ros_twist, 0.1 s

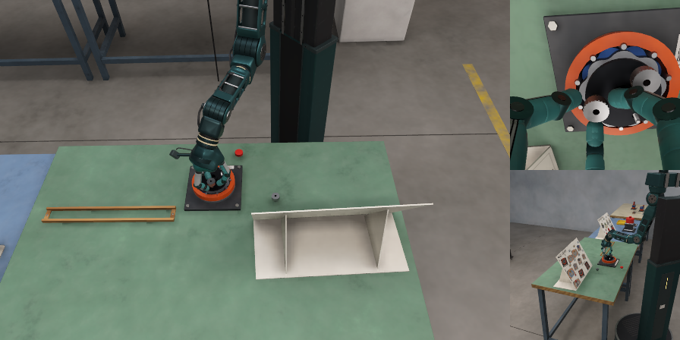R 458 196 878, 0 0 -100, -97 -26 -1, 31, tips 0 -24 152, 21 12 152, -21 12 152. Base. Camera 833 886 1859, -40 -50 -77, -75 66 -4

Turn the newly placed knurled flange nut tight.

twist: {linear: {x: -0.009, y: -0.001, z: -0.001}, angular: {x: 0.01, y: 0.00, z: -0.09}}
gripper: {position: 0.025}
thumb: {thumb_x: 0.000, thumb_y: 0.037, thumb_z: 0.002}
index: {index_x: -0.020, index_y: -0.010, index_z: 0.000}
middle: {middle_x: 0.020, middle_y: -0.010, middle_z: 0.000}
cmd_vel: {linear: {x: 0.000, y: 0.000}, angular: {z: 0.00}}
